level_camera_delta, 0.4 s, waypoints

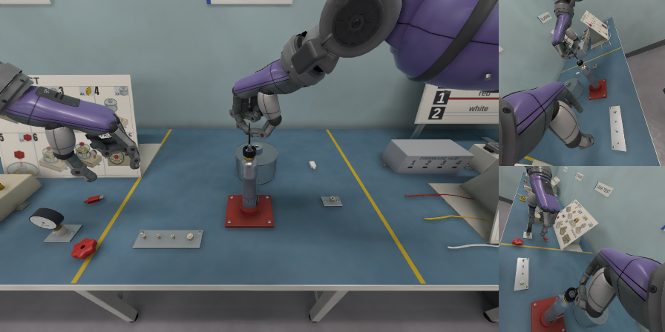R 0 186 311, -11 99 2, -75 -10 65, 0, tips 17 37 106, 19 51 108, 6 43 68, -10 41 60. L -235 214 248, -1 100 0, -87 0 -49, 32, tips 15 -14 124, 15 -79 126, 6 -44 74, -10 -40 65. Base. Head 0 40. Camera 417, 0 64 77, 100 0 0

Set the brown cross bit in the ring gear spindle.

R500503499t500502499i501498499m500500500r500500500 L500500500500500500501t500500500i500500500m500500500r500500500 E500500
